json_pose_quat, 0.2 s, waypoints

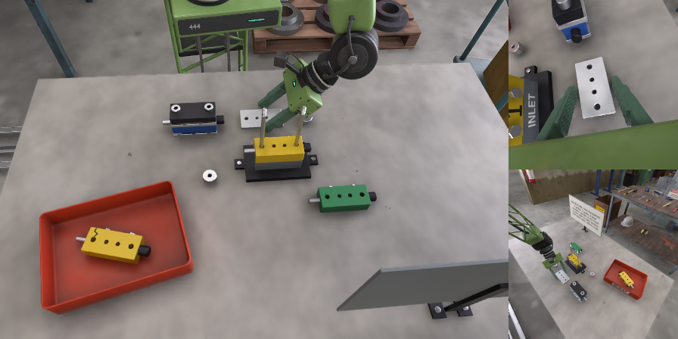R 690 42 11, -8 -67 -74, -99 12 0, 60. Base. Camera 1205 -108 638, -52 13 -85, 21 98 3
{"arm": {"position": [0.690, 0.042, 0.011], "rotation": [0.269, 0.619, -0.698, 0.239], "gripper": 0.060}, "base": [0.000, 0.000, 0.000]}

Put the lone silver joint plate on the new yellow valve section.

{"arm": {"position": [0.689, 0.042, 0.011], "gripper": 0.020}}
